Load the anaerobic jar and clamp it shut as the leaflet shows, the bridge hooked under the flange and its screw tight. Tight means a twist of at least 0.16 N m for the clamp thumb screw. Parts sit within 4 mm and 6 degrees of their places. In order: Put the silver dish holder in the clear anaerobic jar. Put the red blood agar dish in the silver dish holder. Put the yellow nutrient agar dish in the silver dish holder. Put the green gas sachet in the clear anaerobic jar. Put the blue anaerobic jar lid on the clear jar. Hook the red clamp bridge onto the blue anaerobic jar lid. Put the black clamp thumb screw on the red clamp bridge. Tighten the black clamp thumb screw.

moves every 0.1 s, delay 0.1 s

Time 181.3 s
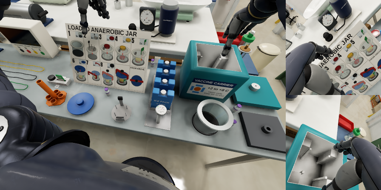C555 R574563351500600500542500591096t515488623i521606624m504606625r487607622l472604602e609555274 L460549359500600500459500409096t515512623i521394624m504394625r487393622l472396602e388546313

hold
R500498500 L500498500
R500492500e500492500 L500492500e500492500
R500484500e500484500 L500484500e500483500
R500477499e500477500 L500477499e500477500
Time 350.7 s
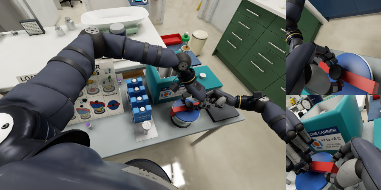C555 R574630328415547476473500596010t515528624i515562626m507545562r490543556l478542551e621587241 L555624323498600501410498543039t515480624i523426625m506426625r490460566l479460559e459558342

Re500501500 L499500500500468499500e493490501
L500500499500467499500
L500500499500466500500
L500499500500464500500
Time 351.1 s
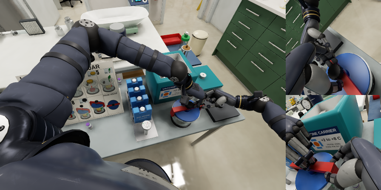C555 R573629328415547476473500596010t515528624i515562626m507545562r490543556l478542551e621587241 L554623323499600500400499496039t515480624i523426625m506426625r490460566l479460559e456552342

L501500500500458500500
L501500500501451500500
L501500500501447500500
L501499500501445500500e543517489
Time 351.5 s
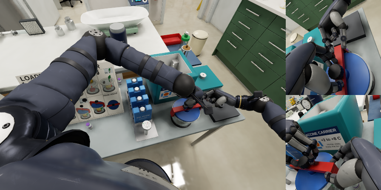C555 R574629328415547476473500596010t515528624i515562626m507545562r490543556l478542551e621587241 L554623323499600500417499445039t515480624i523426625m506426625r490460566l479460559e461559341

L501500500501443500500
L500500500501443501500e548517481
L500501499500443501500e548505480
L500500499500446501500e545492481
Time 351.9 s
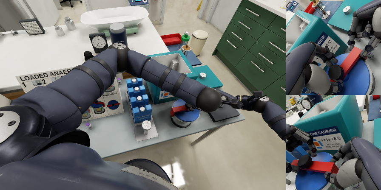C555 R573629328415547476472500596010t515528624i515562626m507545562r490543556l478542551e621587241 L555623323501600500483500401039t515480624i523426625m506426625r490460566l479460559e479567336

L499500499500464502500
L499499500
L499500500500497501500
Lt500497500i500502500m500503500
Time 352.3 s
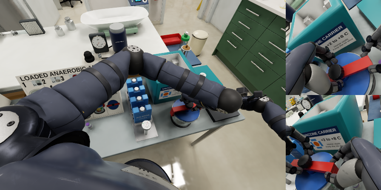C555 R573629328415547476473500596010t515528624i515562626m507545562r490543556l478542551e621587241 L554623323500600500535500406039t515480624i523426625m506426625r490460566l479460559e490566330

Lt500496500i500504500m500505500
Lt500496500m500505500
Lt500496500i500503500m500505500
Lt500501500i500503501m501500500
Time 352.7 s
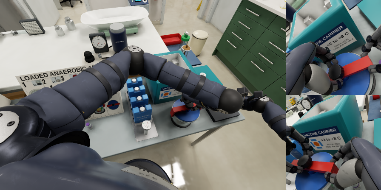C555 R573629328415547476473500596010t515528624i515562626m507545562r490543556l478542551e621587241 L555623323499600500536500407032t515477624i523429625m506430625r490460566l479460559e491566330

Li500504501
Lt500496499i500500499m500503499
Lt501488498i500502499m499506499r500500498l500500499
L500500500500503500500t501485497i500503499m499507498r500500497l500500497e499494502
L500500500500521500500t501487497i499504499m500506498e490476510
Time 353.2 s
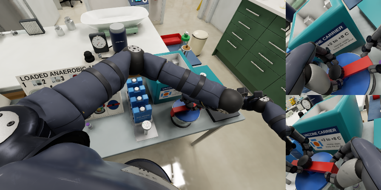C555 R573629328415547476473500596010t515528624i515562626m507545562r490543556l478542551e621587241 L555623323499600500536500407030t515476624i524431625m506432625r490460565l479460559e491566330

L500500501500542500500i499505499m500507498r500500497l501499498
L499500501499553500500t500488497m500508497r500500497l501499498
L499500500499556500500t500487497i499506499l501499498
L499500500499557499500t500486496m500509497r500500497l500500498
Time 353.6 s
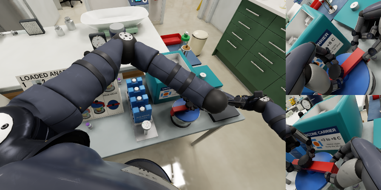C555 R574629328415547476473500596010t515528624i515562626m507545562r490543556l478542551e621587241 L555623323499600500485500401029t516475624i523431625m506432625r490460562l479460555e482557336

L499500500499556499500t500484496i499507498l500500498e454485513
L499500500499555500500t499483496r500499497l500500498
Re500500501 L500500500499554500500l500499498e469481505
L500500500499545499500m500509497r500499498
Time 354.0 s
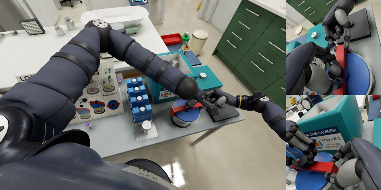C555 R573629328415547476473500596010t515528624i515562626m507545562r490543556l478542551e621587241 L555623323498600500417499444028t516475624i523431625m506432625r490460558l479459553e464551341

L500500500499534499500
L500500500499528499500e499482499
L500500501500527500500r500499499
L501500501500526500500
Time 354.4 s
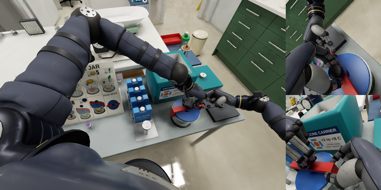C555 R573629328415547476472500596010t515528624i515562626m507545562r490543556l478542551e621587241 L554623322499600500400499497028t515475624i523431625m505432625r490459557l478458551e460543342

L501500501500526500500e496521502
L500500501500526499500e492537503
L499500500499527499500e494541501
L500500500500531500500e503545497
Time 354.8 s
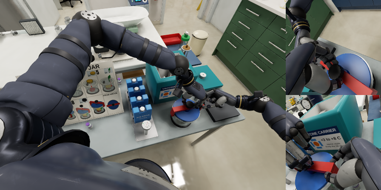C555 R574629328415547476473500596010t515528624i515562626m507545562r490543556l478542551e621587241 L555623323499600500404499530028t515475624i523431625m505432625r490458556l478458551e459549342

L500500500500540500500e516541494
L500500500500548500500
L501500499500553500500
L501500499500556500500
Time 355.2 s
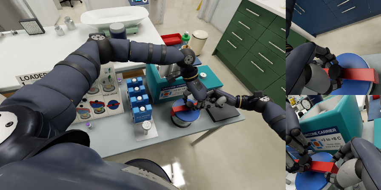C555 R574629328415547476473500596010t515528624i515562626m507545562r490543556l478542551e622587241 L555623323500600500431500573028t515475624i523431625m505432625r490458556l478458551e465564340

L501500499500557501500e557498480
L500500499500557501500
L500500499501557501500e553488475
L500500500501557500500t499484496m501510497r499499500
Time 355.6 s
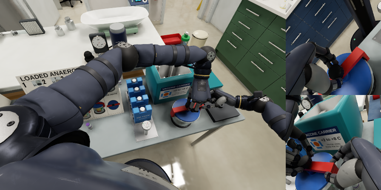C555 R573630328415547476472500596010t515528624i515562626m507545562r490543556l478542551e621587241 L555624323500600499516501599028t515475624i523431625m505432625r490458556l478458551e487566332

L500499501501557501500
L500499500501552501500
L500499500502532501500
L499499501e504493497
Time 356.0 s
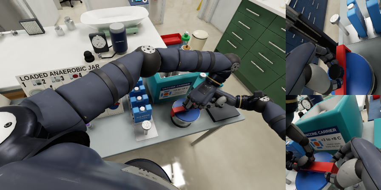C555 R573629328415547476472500596010t515528624i515562626m507545562r490543556l478542551e621587241 L555623322500600498582501557028t515475624i523432625m507432626r490457556l478458551e502562323

hold
hold
Lt499488497i500505499m500507498
Lt500496500i500501500m500502500
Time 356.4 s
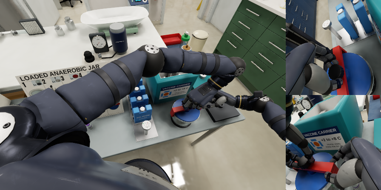C555 R573629328415547476472500596010t515528624i515562626m507545562r490543556l478542551e621587241 L555623323500600500587500549028t515475624i523432625m507432626r490457556l478458551e504560322

L500500500500501500500t500501500i500499500m500499500
Lt500502500i499497500m500498500
Lt500503500i500496500m500497500
Li500497500m500497500
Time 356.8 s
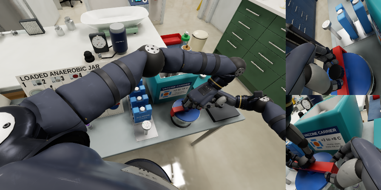C555 R573629328415547476473500596010t515528624i515562626m507545562r490543556l478542551e621587241 L555623323500600500588500548032t515477625i524430625m507430626r490457556l478458551e504560322

Lt500502500i500499500m500497500
Lr500502504l500502504
L500500500500494500500m500499499r500501503l500501503
L500500500500474500500r500501507l501502504
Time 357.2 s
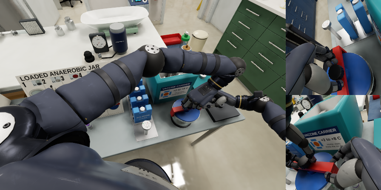C555 R573629328415547476473500596010t515528624i515562626m507545562r490543556l478542551e621587241 L555623323500600500588500548038t515480625i523428625m507427626r490458557l478459552e504560322

L500500500500455500500i500499501r500501505l501502503
L499500501500446500500i500499500r500501505l501501503e467507522
L499500501500444500500r500500502
L499499501500443500500r500500502l500500502
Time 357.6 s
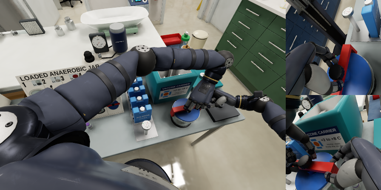C555 R573629328415547476473500596010t515528624i515562626m507545562r490543556l478542551e621587241 L555623322499600500550500587038t515480625i523427626m507427625r490460564l479461557e496563328

L499499500500443499500e445506525
L499499500500443499500
L499499500500444499500e446497517
L500499500500448499500
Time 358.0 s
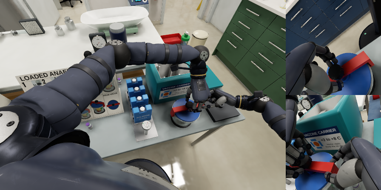C555 R573629328415547476473500596010t515528624i515562626m507545562r490543556l478542551e621587241 L555623323499600501469499595038t515480625i523427625m507427625r490460566l478462559e474565337

L500499500500451499500e463483509
L500500499500456499500
L500499499500462499500e482473505
L500500499500466499500
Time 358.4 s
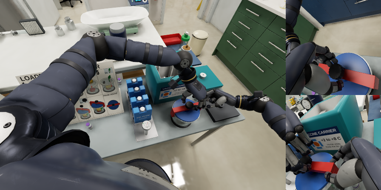C555 R574629328415547476473500596010t515528624i515562626m507545562r490543556l478542551e621587241 L555624323499600500414499551039t515480625i523427625m507427625r490460566l478462559e459560342

Re500501499 L499500499500467500500e493491501
L500499499500467500500e494505500
L500500500500465500500
L500500501501463500500
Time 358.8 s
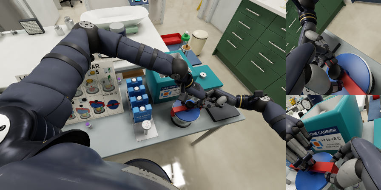C555 R573629328415547476473500596010t515528624i515562626m507545562r490543556l478542551e621587241 L554623323499600500400499504039t515480625i523427625m507427625r490460566l478462559e455554342

L501500500501457499500
L501499500501451499500
L501500500500447500500e534517493
L501500500500445501500
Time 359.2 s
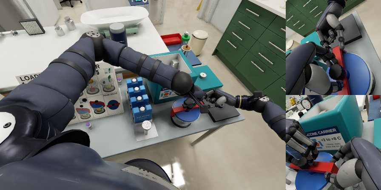C555 R573629328415547476472500596010t515528624i515562626m507545562r490543556l478542551e621588241 L554623323500600500416500445039t515480625i523427625m507427625r490460566l478462559e460562341

L501500500501444501500
L500500499501443501500e549515481
L499500499501443501500e550498481
L499500499501446502500e546486482
